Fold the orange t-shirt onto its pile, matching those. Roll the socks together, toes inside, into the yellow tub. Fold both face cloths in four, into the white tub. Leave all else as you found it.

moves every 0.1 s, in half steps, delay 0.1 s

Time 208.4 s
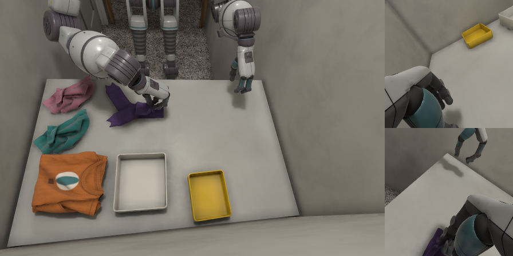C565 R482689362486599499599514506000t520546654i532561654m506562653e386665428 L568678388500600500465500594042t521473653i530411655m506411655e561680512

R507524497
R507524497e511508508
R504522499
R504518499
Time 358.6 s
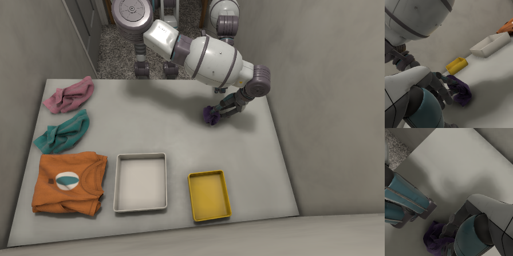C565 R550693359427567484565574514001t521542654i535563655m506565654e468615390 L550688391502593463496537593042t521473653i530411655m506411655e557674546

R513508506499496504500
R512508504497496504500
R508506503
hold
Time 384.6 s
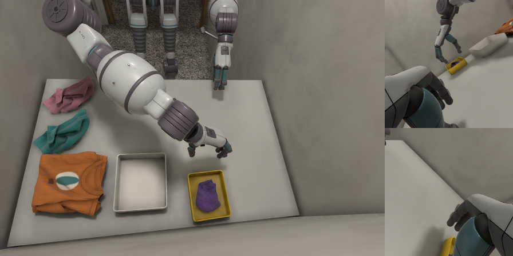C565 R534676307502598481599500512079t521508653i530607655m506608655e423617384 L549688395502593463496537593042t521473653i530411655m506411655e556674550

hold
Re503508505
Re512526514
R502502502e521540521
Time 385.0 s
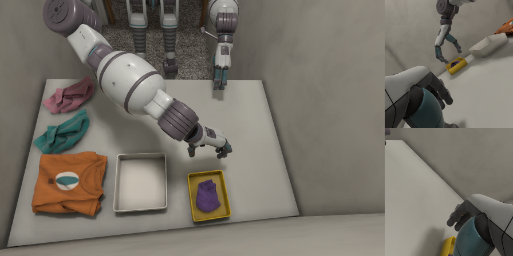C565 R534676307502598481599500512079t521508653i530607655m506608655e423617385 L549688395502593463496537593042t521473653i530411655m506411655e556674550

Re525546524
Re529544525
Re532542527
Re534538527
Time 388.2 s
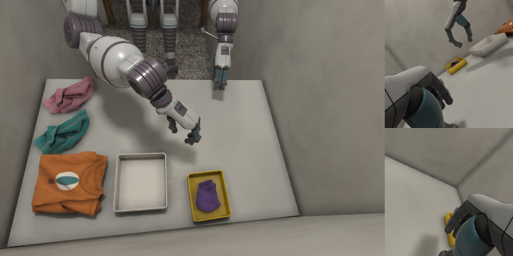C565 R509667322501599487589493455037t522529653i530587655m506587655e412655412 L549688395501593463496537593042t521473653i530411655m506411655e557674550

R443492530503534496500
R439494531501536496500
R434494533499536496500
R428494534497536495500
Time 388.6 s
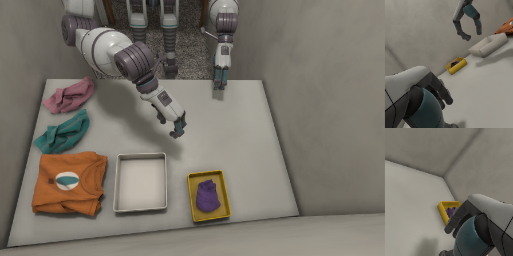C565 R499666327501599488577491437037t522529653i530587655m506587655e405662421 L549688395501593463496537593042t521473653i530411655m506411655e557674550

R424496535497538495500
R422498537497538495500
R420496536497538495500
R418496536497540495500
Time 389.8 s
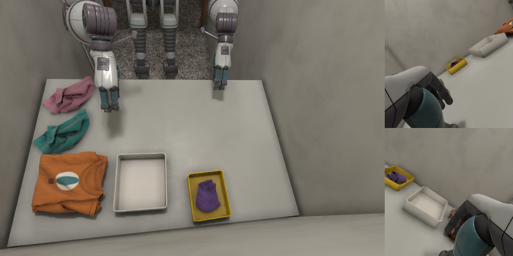C565 R450663346501598480506480402037t522529653i530587655m506587655e388678459 L549688395501593463496537593042t521473653i530411655m506411655e557674550

R439502513500532502500
R442504509502532502500
R444504508502530502500
R448504506502528500500
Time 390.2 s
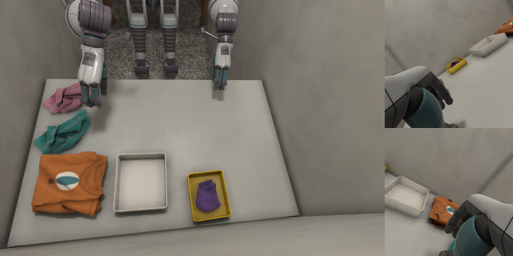C565 R435664350497598480480480404037t522529653i530587655m506587655e389680466 L549688395501593463496537593042t521473653i530411655m506411655e557674550

R452508507502526500500
R457506506502524502500
R459506504504524503500
R461506502502522500500
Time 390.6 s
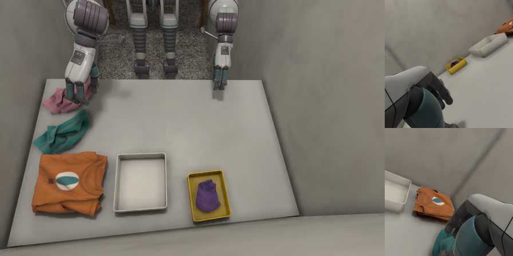C565 R426665351494598482465481408037t522529653i530587655m506587655e391681468 L549688395502593463496537593042t521473653i530411655m506411655e557674550

R463506503502520500500
R465506503502518502500
R469504503502518502500
R471504502500516500500
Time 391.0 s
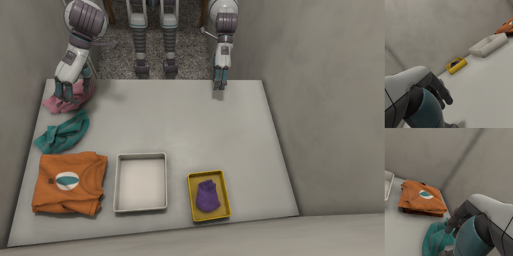C565 R418666352492598484451482414037t522529653i530587655m506587655e393681469 L549688395502593463496537593042t521473653i530411655m506411655e556674550

R473504502500516500500
R474506500502514500500e498500498
R474504500502514500500e497498495
R476504500500512502500e499500496
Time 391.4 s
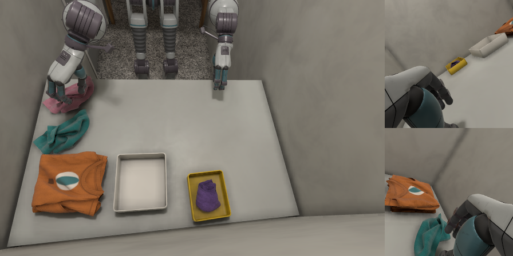C565 R413667352490598486442483420037t522529653i530587655m506587655e394682469 L549688395502593463496537593042t521473653i530411655m506411655e556674550

R486502500500508502500e502500498
hold
hold
hold
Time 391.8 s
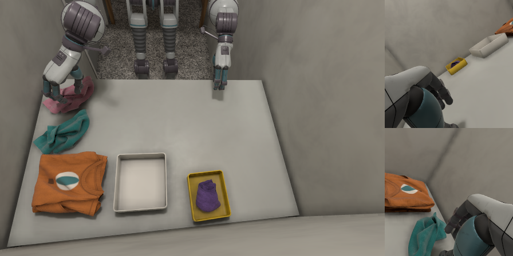C565 R409667352489598486438482424037t522529653i530587655m506587655e394682468 L549688395502593462496538593042t521473653i530411655m506411655e556674550

hold
hold
R501502494502496502500
R502504486505492507500
R503506478506488511500
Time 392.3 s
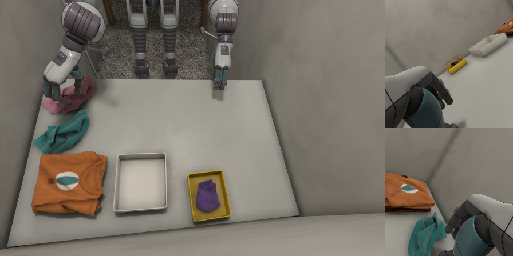C565 R409667352489598487438482424037t522529653i530587655m506587655e394681468 L549688395502593463496537593042t521473653i530411655m506411655e556674550

R506508475508484513500
R506510471510478516500
R507512465509476518500
R508512463509476520500
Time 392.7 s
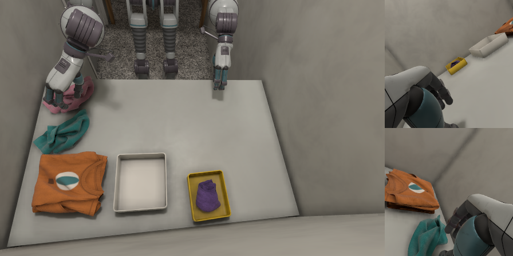C565 R410669347480598491449482416037t522529653i530587655m506587655e390679463 L549688395502593463496537593042t521473653i530411655m506411655e556674550

R510512463511476520500
R507510467509478518500
R506508473508480513500e474484474
R505508479506484511500
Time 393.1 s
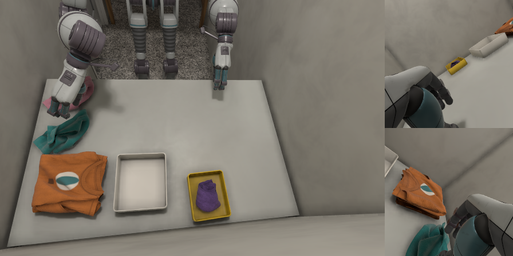C565 R411671340468594494466482407037t522529653i530587655m506587655e385676456 L549688395502593463496537593042t521473653i530411655m506411655e556674550

R502504484505488507500
R501504490
R501500496500498500500
hold
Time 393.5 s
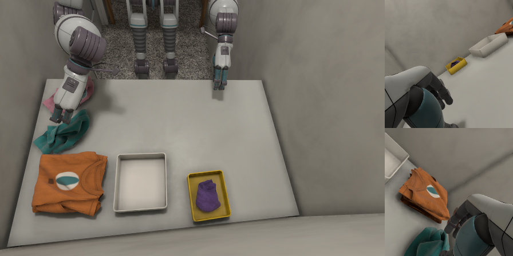C565 R412672336463593494476484404037t522529653i530587655m506587655e382674452 L549688395502593463496537593042t521473653i530411655m506411655e556674550

hold
hold
Re523510510
R502500500e548520517
Re563526522
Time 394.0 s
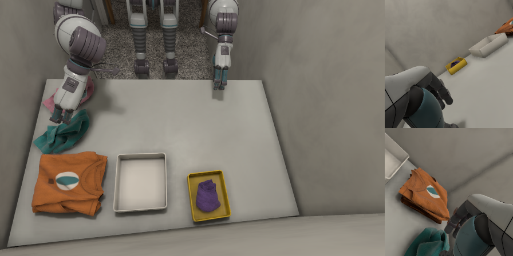C565 R412672336463593494476484404037t522529653i530587655m506587655e384674453 L549688395502593463496537593042t521473653i530411655m506411655e557674550

Re566524520
R500500500e568522520
Re566518518
Re547512513
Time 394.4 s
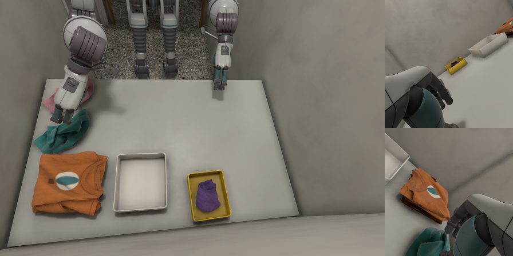C565 R412672336463593494476484404037t522529653i530587655m506587655e397679457 L549688395502593463496537593042t521473653i530411655m506411655e557674550

R502500500500498502500
R500500500
hold
hold
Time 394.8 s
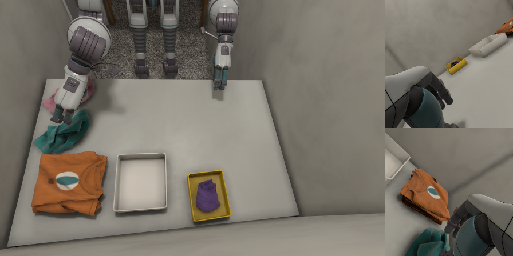C565 R412672336463593494476484404037t522529653i530587655m506587655e403681459 L549688395502593463496537593042t521473653i530411655m506411655e557674550

hold
R493504491500496502500t500502500i500497500m500497500e471494494
R485510481501490504500m500499500e455490491
R474516470503482507500t500508499i500495499m500497499
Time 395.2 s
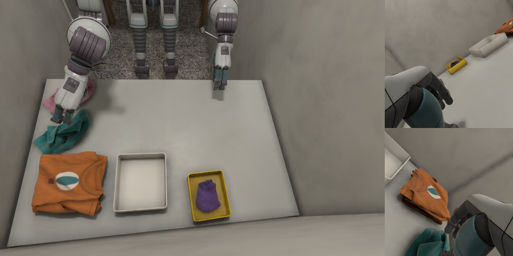C565 R412672336462592493478484404036t522530653i530586655m506586655e401680458 L549688395502593463496537593042t521473653i530411655m506411655e556674550

R469520461503476507500t499500500i500499500m500499500
R464524454503472509500t500503499i500497499m500498499
R461526450503470509500t500498500i500501500m500500501
R461524452503470509500
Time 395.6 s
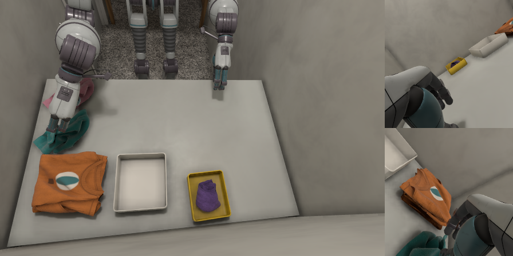C565 R406676328458590489493485401029t522533653i530582654m506584654e390677456 L549688395502593463496537593042t521473653i530411655m506411655e557674550

R464522456503474509500
R471520465501480506500
R480514475501484504500m500500499
R490506486
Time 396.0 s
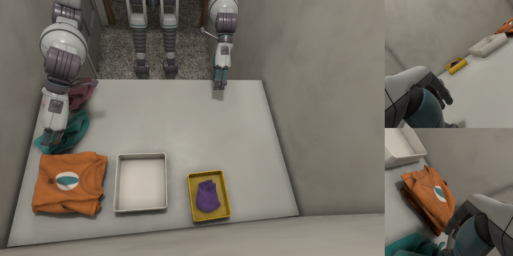C565 R398681319455588484512488401030t522533653i530583654m506584655e380673453 L549688395502593463496537593042t521473653i530411655m506411655e557674550

R497502495500496500500
hold
R500500500
hold
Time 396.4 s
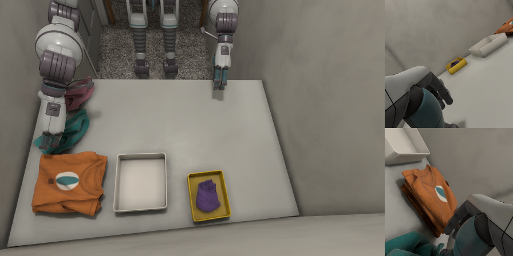C565 R397682317455587482516488402031t522533653i530583654m506584654e378672453 L549688395502593463496537593042t521473653i530411655m506411655e557674550

hold
Re510504501
Re533514507
Re555522508
R502500500e567524510
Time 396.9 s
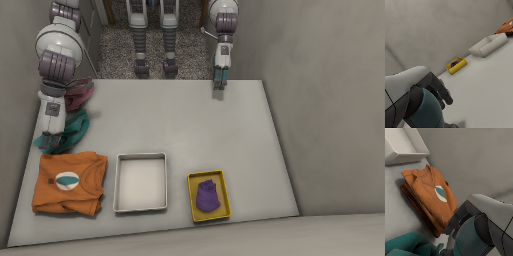C565 R397682317455587482516488402031t522533653i530583654m506584654e381673453 L549688395502593463496537593042t521473653i530411655m506411655e556674550

R502500500e570522508
Re570518507
Re560514505
hold
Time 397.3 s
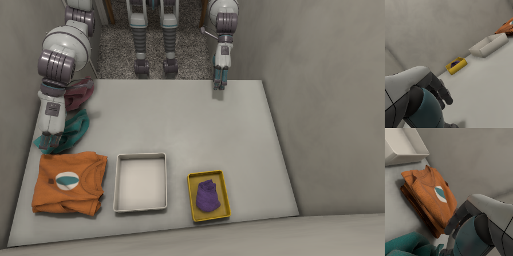C565 R397682317455588482516488402031t522533653i530583654m506584654e394678455 L549688395502593463496537593042t521473653i530411655m506411655e556674550

hold
hold
R492502497500496500500
R487502494500492502500
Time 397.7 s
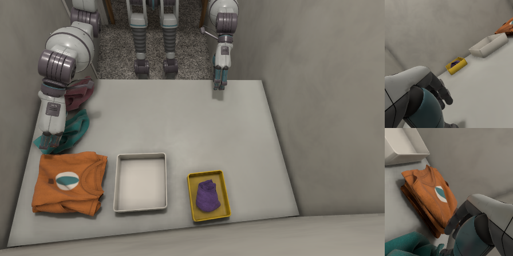C565 R397682317455587482516488402031t522533653i530583654m506584654e398679455 L549688395502593463496537593042t521473653i530411655m506411655e556674550

R481504493502488502500
R479506493502484502500
R477510490502480502500
R479516493501478504500
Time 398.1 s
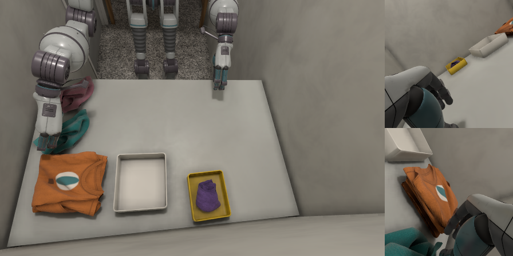C565 R394682315455587479524489404031t522533653i530583654m506584654e392678455 L549688395502593463496537593042t521473653i530411655m506411655e557674550

R483522495502482502500
R490528499502488502500
R496530497
R498532500
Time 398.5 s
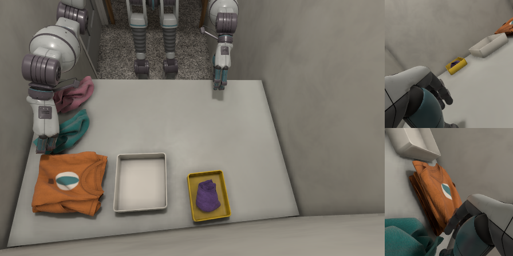C565 R390686314456586474536491407031t522533653i530583654m506584654e384676457 L549688395502593463496537593042t521473653i530411655m506411655e557674550

R500526500
R504516503
R508508503
R512504504
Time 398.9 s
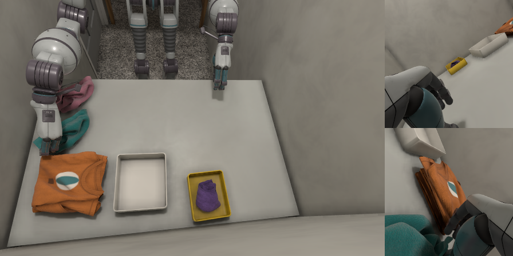C565 R391692314456586474536491407031t522533653i530583654m506584654e385676458 L549688395502593463496537593042t521473653i530411655m506411655e557674550

R510502501
hold
hold
hold
